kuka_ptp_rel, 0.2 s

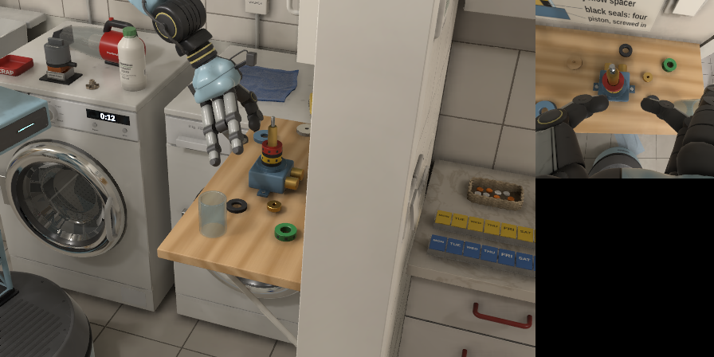R joints -50 25 -42 106 28 22 71, 797 201 1093, 57 6 -82, 20 -98 6, 50, tips 0 -37 160, 30 125 156, 0 36 162, -30 122 160. Torso joints 461. Base. Camera 1459 -909 1799, -41 74 -53, 87 50 2

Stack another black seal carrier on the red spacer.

PTP_REL {A1 -2.33, A2 1.75, A3 -6.19, A4 -0.76, A5 -0.45, A6 6.74, A7 10.31}
